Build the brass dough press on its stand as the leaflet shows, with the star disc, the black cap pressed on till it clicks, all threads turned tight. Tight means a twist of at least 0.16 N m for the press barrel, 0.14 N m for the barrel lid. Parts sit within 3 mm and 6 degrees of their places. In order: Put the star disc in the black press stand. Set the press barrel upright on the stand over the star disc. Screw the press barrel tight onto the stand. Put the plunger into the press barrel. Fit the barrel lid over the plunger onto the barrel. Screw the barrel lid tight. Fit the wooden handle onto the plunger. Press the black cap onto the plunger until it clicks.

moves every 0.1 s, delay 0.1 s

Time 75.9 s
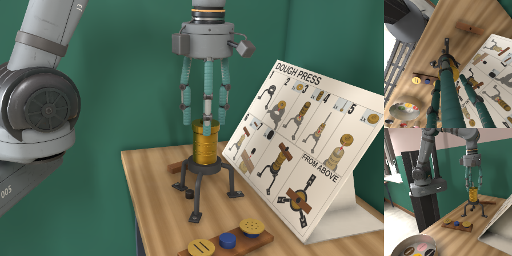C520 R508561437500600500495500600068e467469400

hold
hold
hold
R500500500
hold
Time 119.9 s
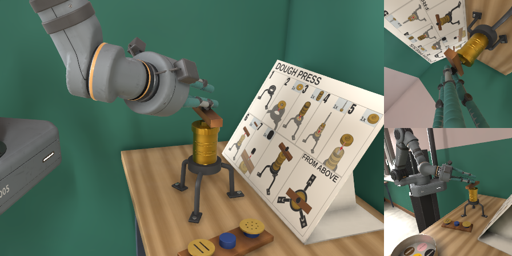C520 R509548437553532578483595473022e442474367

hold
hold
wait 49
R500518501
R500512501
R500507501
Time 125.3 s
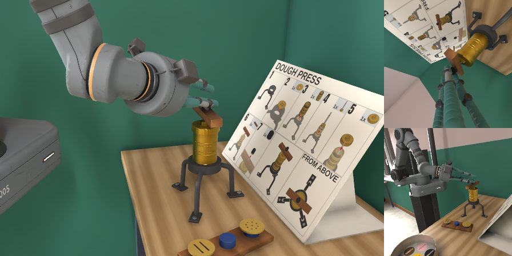C520 R509547437553534578481594472022e441473366

R500503500
R500501500
R500499500
R500498500
hold
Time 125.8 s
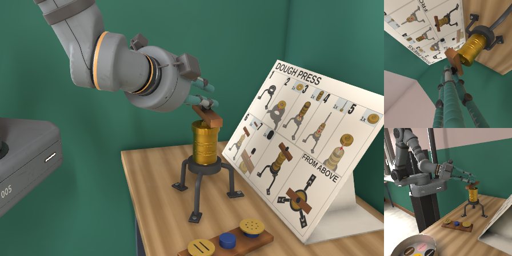C520 R509547437552537577479593469022e440472366

R500498500
hold
hold
hold
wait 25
R500501500
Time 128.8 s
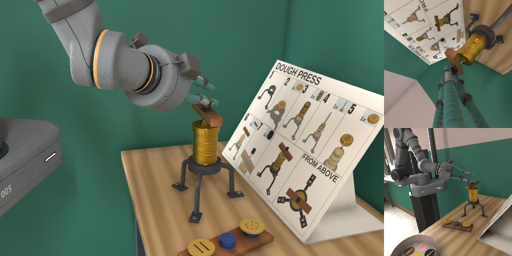C520 R509547437552537577479593469022e440472366

R500503500
R500503500
R499503500
R499504500
R500503500
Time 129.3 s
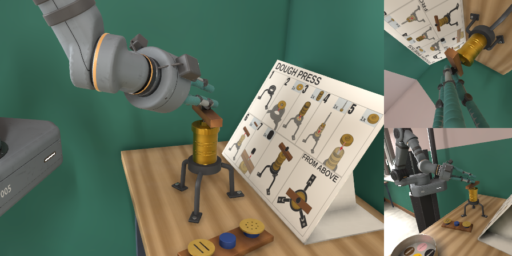C520 R509547437552536577480593470022e440472366

R500502500
R500500500499500501516
hold
hold
hold
hold
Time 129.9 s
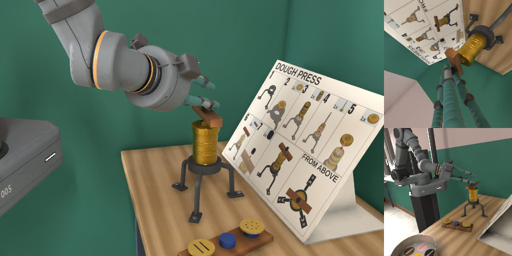C520 R509547437552537577479593469038e440472366

hold
R500498500
R500490500
R500480500500500500505
R498474498496500502500
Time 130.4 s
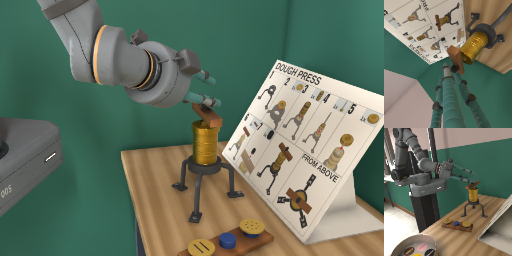C520 R509543437552537577479593469040e437470364

R495474495492500505510
R495479493489501506500
R495487492489501506500
R495491493490501506508
R497494494491501505500
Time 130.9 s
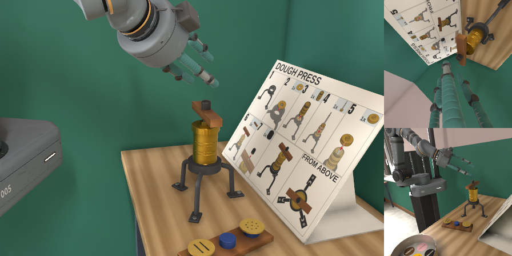C520 R506534434548554569472584455051e428463358

R498494496492501504500
R497494496492501505507
R495494495491501505500
R495495492490501506500
R496495491489502507505
